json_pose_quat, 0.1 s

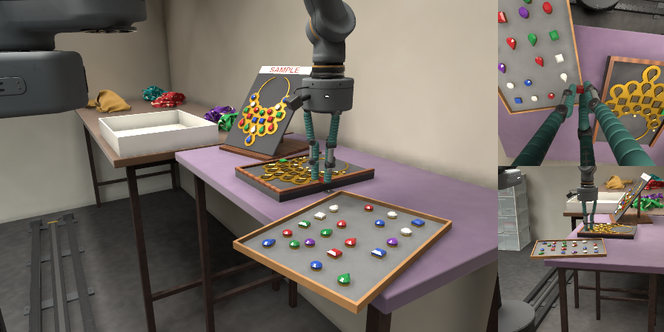R 590 -81 72, -2 0 -100, -74 67 1, 19. Camera 98 -652 325, 46 84 -30, 87 -49 -3
{"arm": {"position": [0.590, -0.081, 0.072], "rotation": [0.008, 0.406, -0.914, -0.003], "gripper": 0.019}}

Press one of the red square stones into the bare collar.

{"arm": {"position": [0.601, -0.027, 0.072], "rotation": [0.006, 0.403, -0.915, -0.003], "gripper": 0.013}}
